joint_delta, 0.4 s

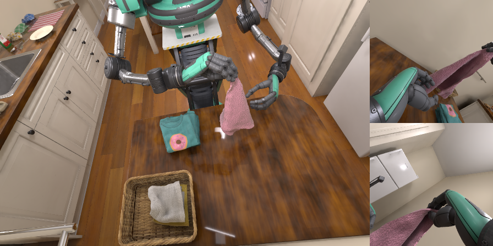R joints 38 27 -43 102 120 -35 -88, 458 101 1176, 35 82 -46, -22 54 81, 0, tips 15 49 121, 23 57 126, 3 56 126, -13 48 122, -28 51 109. L joints -21 13 15 108 99 -52 0, 398 189 979, 20 -97 -15, -98 -20 0, 26, tips 15 -29 124, 21 -69 125, 4 -70 125, -12 -69 121, -28 -71 109. Torso joints 374. Base. Camera 853 16 1556, -56 -13 -82, 7 98 -20

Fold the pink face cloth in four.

Rt505526484i496478490m501488494r500500500l500501500 L493495465513490551504496t500501501i500501500m500501500r500500500l500501500
